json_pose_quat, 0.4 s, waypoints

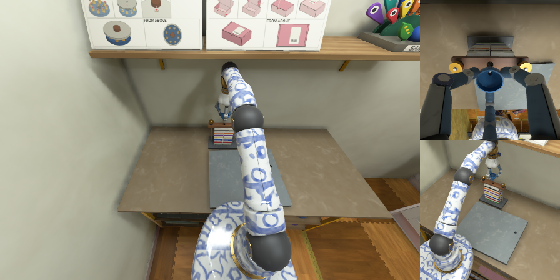R 669 74 257, 0 0 -100, -50 -86 0, 42, tips 0 -29 146, 25 14 146, -26 15 146. Base. Camera 18 152 776, 66 1 -75, 1 -100 0
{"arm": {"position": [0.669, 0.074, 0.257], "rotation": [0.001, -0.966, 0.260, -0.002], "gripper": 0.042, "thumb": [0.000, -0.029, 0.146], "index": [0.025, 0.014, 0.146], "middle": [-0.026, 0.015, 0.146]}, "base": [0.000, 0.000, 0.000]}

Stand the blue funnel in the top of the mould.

{"arm": {"position": [0.670, 0.073, 0.253], "gripper": 0.028, "thumb": [0.000, -0.024, 0.145], "index": [0.018, 0.011, 0.144], "middle": [-0.020, 0.012, 0.145]}}
